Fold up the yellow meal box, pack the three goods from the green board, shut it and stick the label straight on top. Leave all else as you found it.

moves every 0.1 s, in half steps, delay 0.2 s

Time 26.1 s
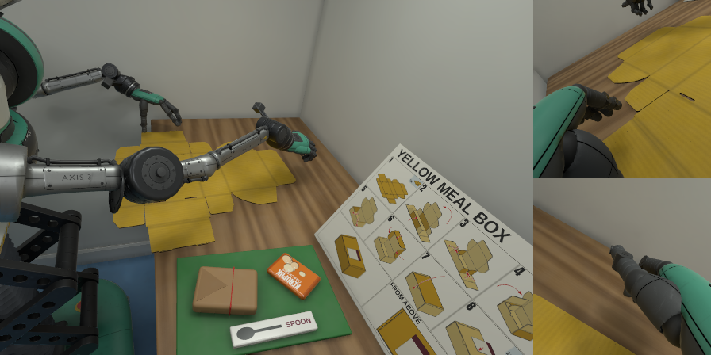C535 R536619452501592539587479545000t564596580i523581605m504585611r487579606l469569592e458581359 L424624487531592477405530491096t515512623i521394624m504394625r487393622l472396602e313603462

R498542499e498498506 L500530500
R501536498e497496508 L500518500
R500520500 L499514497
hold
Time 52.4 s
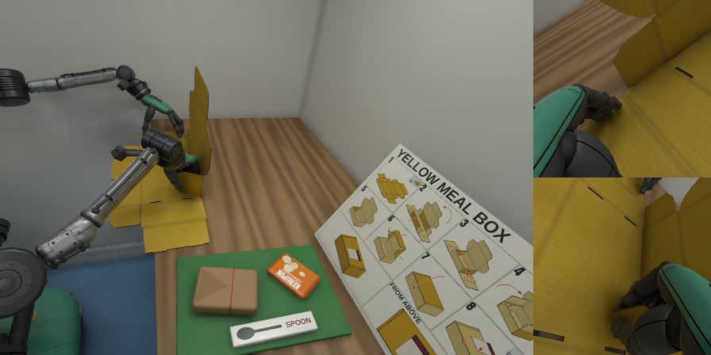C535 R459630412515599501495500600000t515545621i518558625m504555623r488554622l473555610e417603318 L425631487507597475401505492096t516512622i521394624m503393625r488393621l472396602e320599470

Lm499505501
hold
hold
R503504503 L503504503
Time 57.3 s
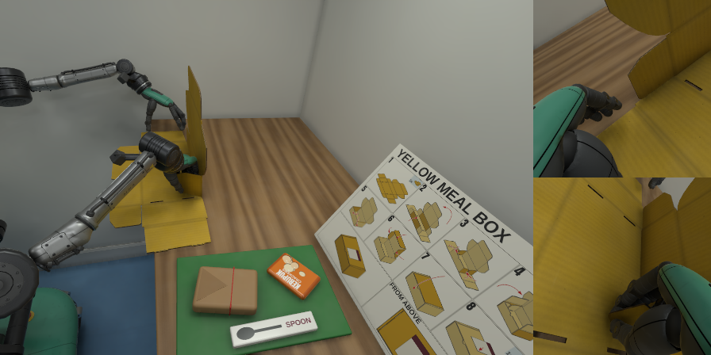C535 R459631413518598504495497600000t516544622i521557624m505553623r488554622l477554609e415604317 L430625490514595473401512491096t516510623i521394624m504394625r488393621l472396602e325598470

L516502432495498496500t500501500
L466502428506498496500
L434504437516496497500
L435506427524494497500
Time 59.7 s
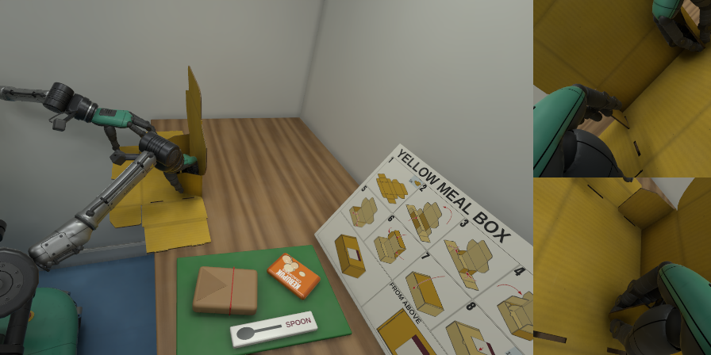C535 R459631413518598504495497600000t516544622i521557624m505553623r488554622l477554609e415604317 L415622448539591516409540491096t515512623i521394624m504394625r488393621l472396602e297600467

L443518534507510492500e410480460
L440520542507510492500e412476453
L432524547507512490500
L420532552511514487500
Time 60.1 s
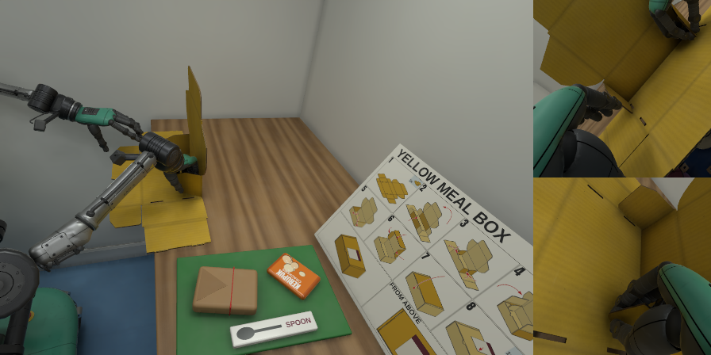C535 R459631413518598504495497600000t516544622i521557624m505553623r488554622l477554609e415604317 L401625455548586517412548502096t515512623i521394624m504394625r488393621l472396602e274588462

L414542552511514487500
L416554544508514490500
L435572533506512494500
L459588522504510495500
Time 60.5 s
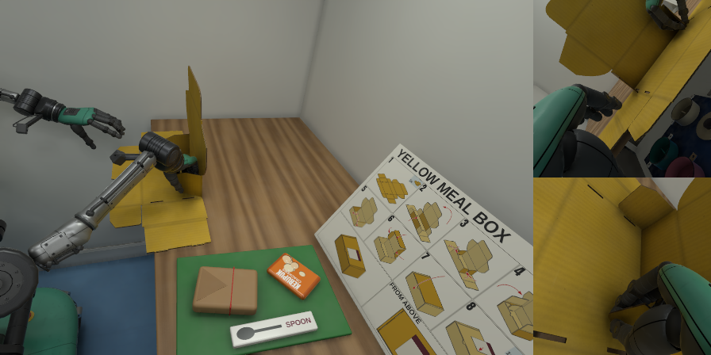C535 R459631413518598504495497600000t516544622i521557624m505553623r488554622l477554609e415603317 L383632464558580518418556515096t515512623i521394624m504394625r488393621l472396602e259576452

L506570506501508498500
L552532494497504501500
L561478494492506504500
L541436496486508506500
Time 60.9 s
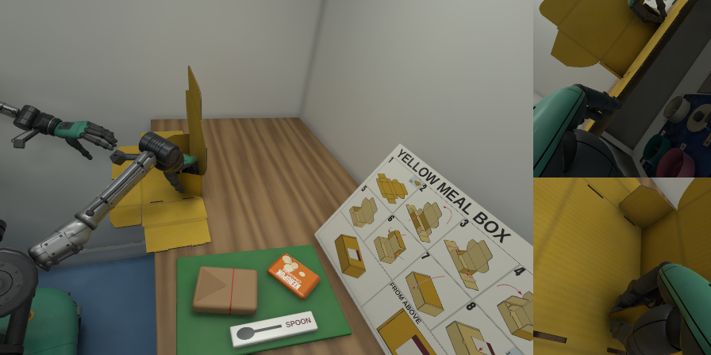C535 R459631413518598504495497600000t516544622i521557624m505553623r488554622l477554609e415603317 L382644466561577516421558521096t515512623i521394624m504394625r488393621l472396602e262581454

L531430483485508508500m501495500
L531450470492502510500i500495498m501495500
L529464468497498510500i500495498
L528468467499496510500i500496498
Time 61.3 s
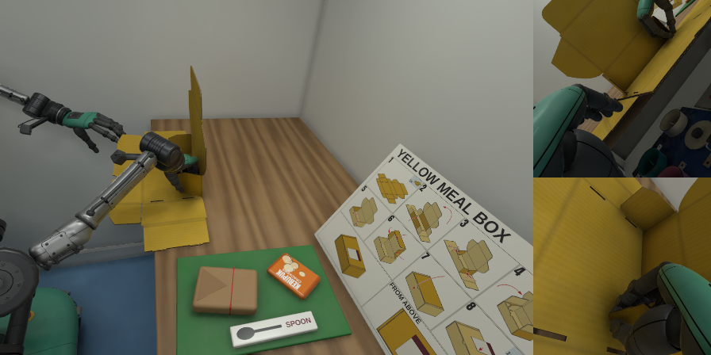C535 R459631413517598504495497600000t516544621i521557625m505553623r488554622l477554609e415603318 L388632462558581507419556519096t515513623i521396625m504394625r488393621l472396602e266571461

R501544498 L526482454501494511500i501494498m500501500e501536492
L527496435505490512500i501493498e501578477
L530514428508488513500e512608468
L533532431511486510500i501496498e527616462
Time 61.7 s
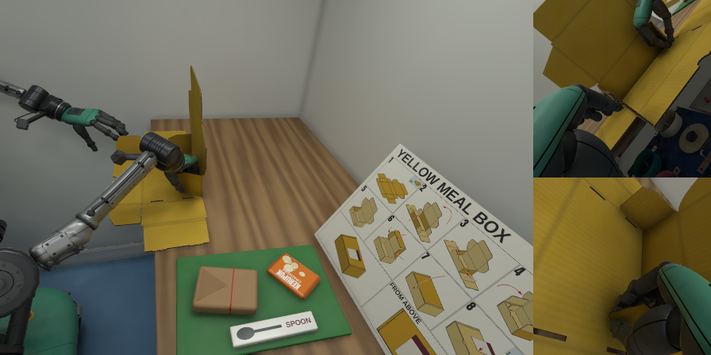C535 R459631413517598504495497600000t516544621i521557625m505553623r488554622l477554609e415604318 L393628452551585511414549516096t515513623i521394624m504393625r488393621l472396602e267579460

L531548443510488508500i501497499
L527558456506490506500
L519548473504494506500
L512526489i501500500
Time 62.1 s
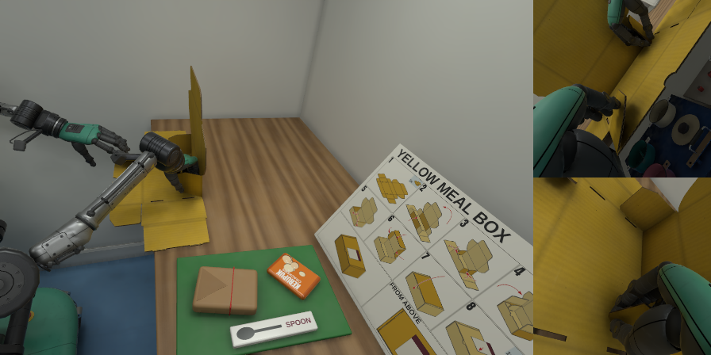C535 R459631413517598504495497600000t516544621i521557625m505553623r488554622l477554609e415604318 L398635440545587522411543511096t515512623i521391623m504394625r488393621l472396602e273601452

hold
Li502503501
hold
L521502486494498498500i502504502
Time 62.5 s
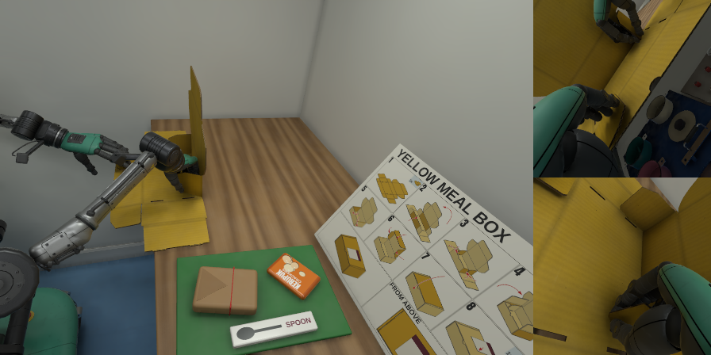C535 R459631413517598504495497600000t516544621i521557625m505553623r488554622l477554609e415604318 L399638438544586524410543510096t515512623i520390622m504394625r488393621l472396602e274604449

L549490459488492492500i502505502
L574484448483490486500
L586486454483490482500
L576480474485490482500i499499500
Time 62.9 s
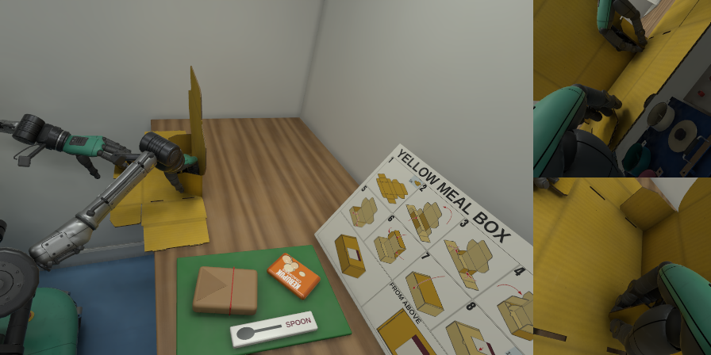C535 R459631413517598504496497600000t516544621i521557625m505553623r488554622l477554609e415604318 L405636432548585521412548504096t515512623i522394624m504394625r488393621l472396602e277611445

L555464493487492487500
L534444505491494495500
L522426509496496501500
L531424514499498508500t500497501
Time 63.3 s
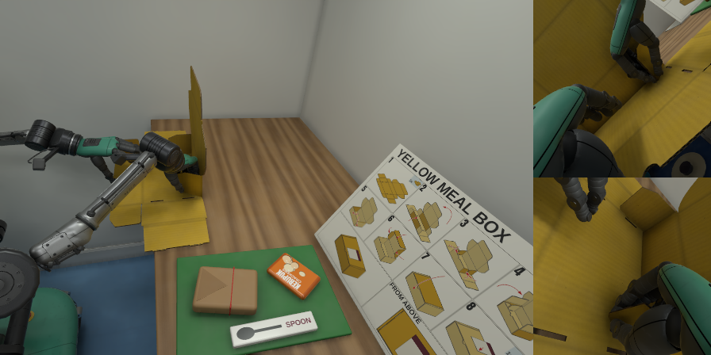C535 R459631413517598504495497600000t516544621i521557625m505553623r488554622l477554609e415604318 L418629427555582516418557493096t515513623i521394624m504394625r488393621l472396602e290624434

L554434522499500515500t499494502
L572454525499500516500t499493503
L574474526498502518500t500498501
L555490520498504514500
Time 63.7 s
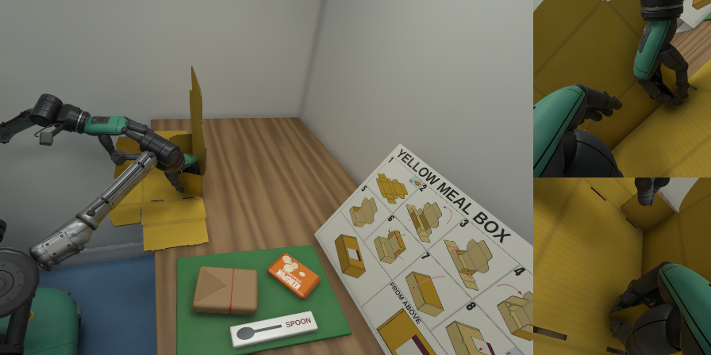C535 R459631413517598504496496600000t516544621i521557625m505553623r488554622l477554609e415604318 L428613430548586516414550492096t515512623i521394624m504394625r488393621l472396602e312625442

L528498511t500501500
L509504505
hold
hold
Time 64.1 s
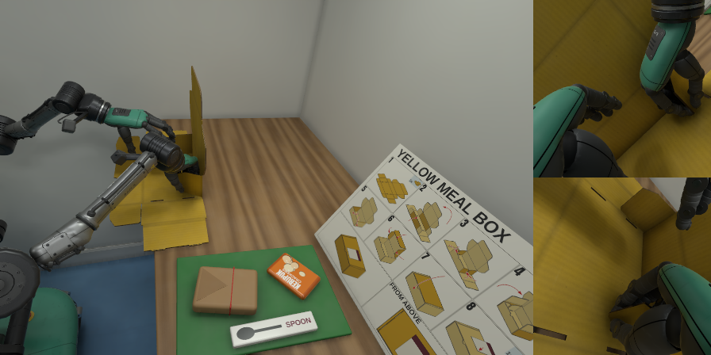C535 R459631413517598504496496600000t516544621i521558625m505553623r488554622l477554609e415604318 L434612432543589514411544493096t515512623i521394624m504394625r488393621l472396602e322623444

L505504504
hold
L506506506
L508508509
hold
L505504504
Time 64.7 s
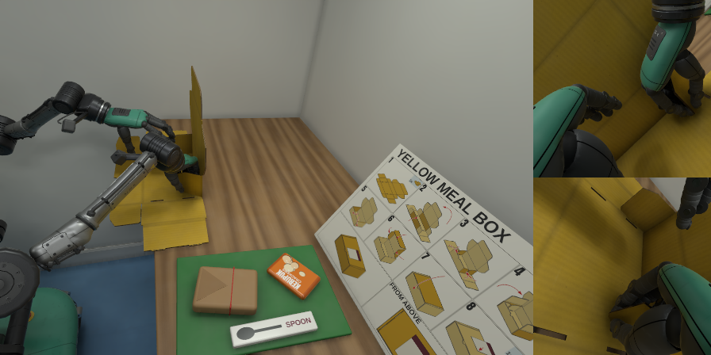C535 R459631413517598504496496600000t516544621i521558625m505553623r488554622l477554609e415604318 L434612432543589514411545493096t515513623i521394624m504394625r488393621l472396602e322623444

hold
Lt500496501r500501500
L489508501499500496500t500489501i500506501m500506500r500507500l500504502
L463514498500500487500t500485501i500511501m500512500r500512500l500509504
L442520498502502482500t500487501i500513501m500512500r500513500
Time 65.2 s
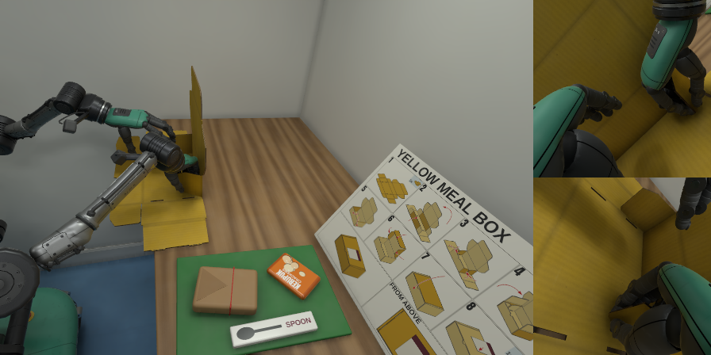C535 R459631413517598504496496600000t516544621i521558625m505553623r488554622l477554609e415604318 L434612432544589514411545493096t515510624i521395624m504394625r488394621l472396602e322623444

L437526494500504479500t500488500i500512500m500512500r500513500l500504502
L441532494501504477500t500495500i500512500m500512500r500512500l501505503
L446536493502502475500t500496500i500504500m500506500r500505500l501510503
L450540492501502477500t500497500i500504500m500505500r500504500l500510502
